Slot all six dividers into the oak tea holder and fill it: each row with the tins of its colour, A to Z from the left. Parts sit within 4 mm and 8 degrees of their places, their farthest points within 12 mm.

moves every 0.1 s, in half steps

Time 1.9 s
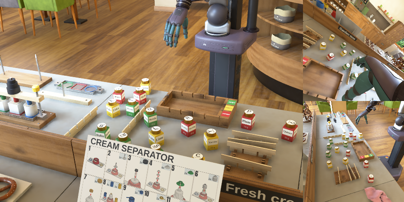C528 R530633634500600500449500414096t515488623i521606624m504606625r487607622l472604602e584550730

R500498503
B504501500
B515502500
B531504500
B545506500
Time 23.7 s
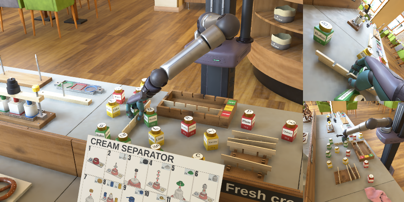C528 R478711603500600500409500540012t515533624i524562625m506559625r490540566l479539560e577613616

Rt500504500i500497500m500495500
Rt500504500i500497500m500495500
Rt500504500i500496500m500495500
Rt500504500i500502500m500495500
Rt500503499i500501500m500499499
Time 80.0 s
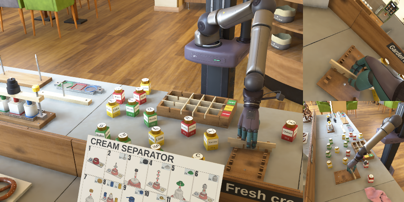C528 R592709543500600500470500404013t515533624i523562625m506560625r490540566l478539559e618601636

Rt500504500i500496500m500495500
Rt500504500m500495500
R498496501t500504500i500502500m500495500
Rt500500499i500501500m500499499
R498492504t500505498i500498500m500498498r500500499l501500499
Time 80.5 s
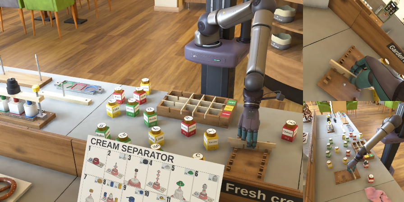C528 R592709543500600500470500404005t515537625i523560625m506555626r490540566l478539559e618601636

R498484504t501509496i500495499m500496497r500500497l501500497
R498466504t501511497i499495499m500495498
R498446504t501509497i499497499r500500497l501500497
R491422514499494498500m500494497r500500497
R477406528499488498500t500509497i500497499r500500497l500500498
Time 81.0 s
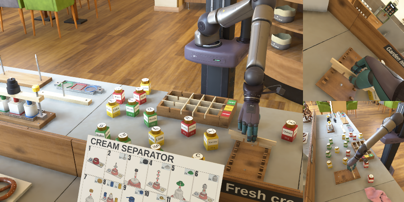C528 R592701544500600500471500404001t516540623i523557625m506555625r490540562l479539556e617595639

R458412552499476498500r500500497l500500498
R445426571500468500500
R442448580500464500500m499495498r500501497l500501498e336388531
R445464577500464500500e328414531
R450478573499466498500e325438530
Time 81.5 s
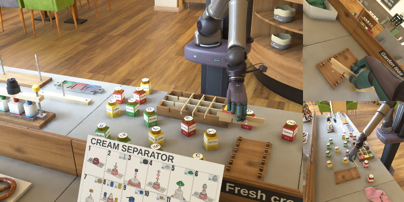C528 R581686557500600499493499400001t516540624i523556625m506554625r490540558l479540553e588570645

R450484570497466500500r500501499l500501499
R450488567497468500500
R450490567499468498500
R448494569499468498500t499508497r500501499l500501499
R447496573499466498500
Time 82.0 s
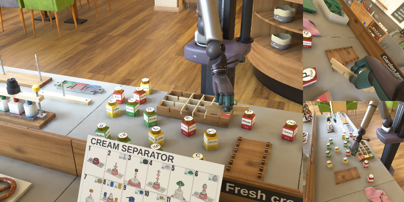C528 R570684572501600498517498402001t516540624i523556625m506554625r490542557l478542551e552564654

R441498578499464498500
R434500586499460498500r499501499
R430500593499458498500
R427502598499454498500
R425504600499454498500e402530601
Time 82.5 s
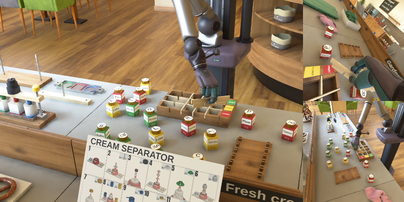C528 R558684588501600497543497410001t516539624i523556625m506554625r490543556l478542551e523568672

R422506599499454498500e421530598
R425508600499454498500e437528592
R425510600499454498500e450526586
R425512600499454498500e459526578
R424516598499454498500e467526571
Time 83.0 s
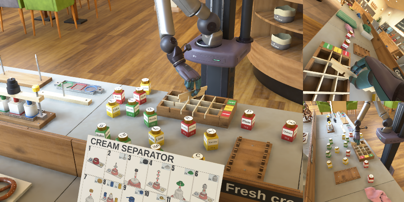C528 R540686612503600496575495434001t516539624i523556625m506554625r490543556l478542551e509574693

R427520596499456498500
R433528590500458500500
R442534577500464500500
R461540555500474500500
R478536532
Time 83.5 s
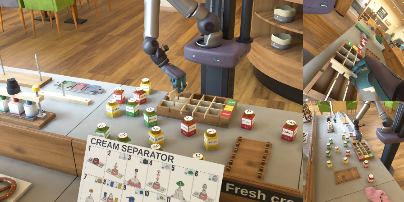C528 R526692630505600495591493459001t516539624i523556625m506554625r490543556l478542551e502581704

R491522514501494502500
R497508505
hold
hold
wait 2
R504500499
